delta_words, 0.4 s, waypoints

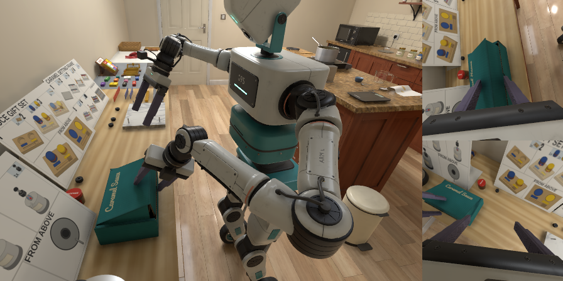R -243 370 744, -43 87 -26, -52 0 85, 128. L -172 487 508, -53 81 26, 85 50 18, 64. Base. Camera 1450, 2 54 84, 100 -4 0

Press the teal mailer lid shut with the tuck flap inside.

R right 0 L right 16 down 31 away 4 tipaway 1 tipright 5 close 1 B500500500
